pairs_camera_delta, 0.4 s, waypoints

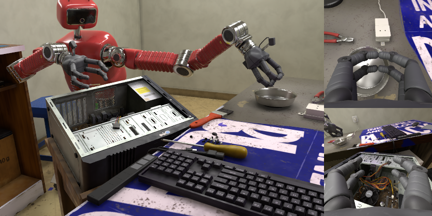R -236 -108 1040, 76 47 -44, -63 38 -68, 70, tips 18 -43 146, 18 43 147, -18 43 147, -18 -43 147. L 402 -87 1023, 58 79 -19, -61 27 -74, 0, tips 18 7 130, 18 -6 130, -18 -8 131, -18 8 131. Camera 1104, -2 -94 -33

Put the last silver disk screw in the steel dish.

R: position x=+0 y=+0 z=+0 grip=+1 thumb thumb_x=+0 thumb_y=-1 thumb_z=+1 index index_x=+0 index_y=+0 index_z=+0 middle middle_x=+0 middle_y=+0 middle_z=+0 ring ring_x=+0 ring_y=+0 ring_z=+0 | L: position x=+43 y=+7 z=+16 rotation rx=-0.3 ry=+0.0 rz=-0.4 thumb thumb_x=+0 thumb_y=-1 thumb_z=+0 index index_x=+0 index_y=+1 index_z=+0 middle middle_x=+0 middle_y=+3 middle_z=-1 ring ring_x=+0 ring_y=-4 ring_z=-2
